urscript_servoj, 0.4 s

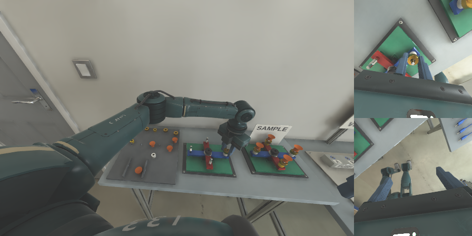R joints 109 71 -84 126 -70 105 -121, 331 -280 258, 0 0 -100, 0 -100 0, 110. L joints 84 5 -93 70 86 -84 31, 503 -28 69, 0 -1 -100, -57 -82 1, 25. Torso joints 412. Base. Camera 108 36 504, 72 33 -61, 42 -91 0
servoj([1.9053, 1.2309, -1.4641, 2.1983, -1.2236, 1.8403, -2.1188]) # right
rq_move(0) # right
servoj([1.4747, 0.0913, -1.6255, 1.2232, 1.5049, -1.4688, 0.5353]) # left
rq_move(196) # left
set_torso([0.412])
set_base([0.000, 0.000, 0.0000])

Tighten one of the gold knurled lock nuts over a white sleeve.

servoj([1.8972, 1.2351, -1.4696, 2.2055, -1.2333, 1.8305, -2.1194]) # right
servoj([1.4656, 0.0887, -1.6270, 1.2194, 1.4975, -1.4697, -0.4356]) # left
rq_move(255) # left
set_torso([0.417])
set_base([0.000, 0.000, 0.0001])
